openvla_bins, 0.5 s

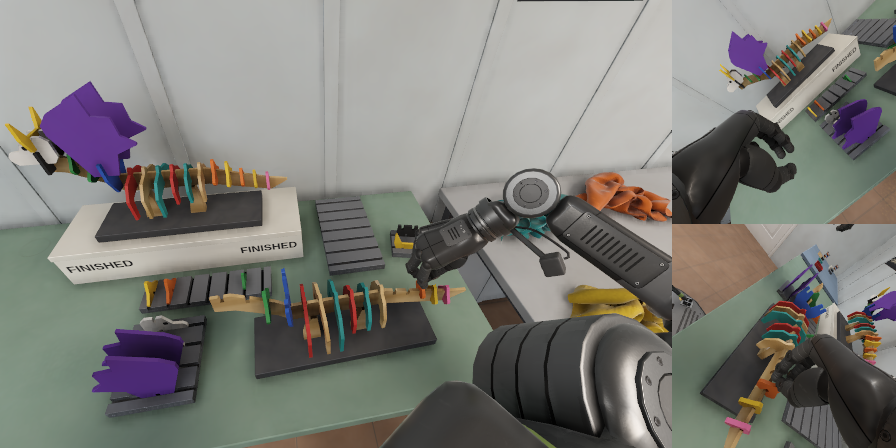R 164 100 567, -11 61 78, -97 11 -22, 0, tips 15 48 122, 25 52 124, 4 47 122, -10 43 56, -22 42 51. L -446 136 291, -2 69 72, 0 72 -69, 12, tips 15 -33 124, 24 -60 126, 6 -60 125, -10 -40 66, -22 -39 59. Base. Head -40 41. Camera 1408, 2 -74 -68

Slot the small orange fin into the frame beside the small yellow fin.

128 123 131 93 135 125 36 126 106 135 131 141 132 129 141 132 128 127 132 128 127 134 128 128 128 128 128 128 33 128 128 128 128 128 128 128 128 128 128 128 128 128 128 128 128 128 128 128 128
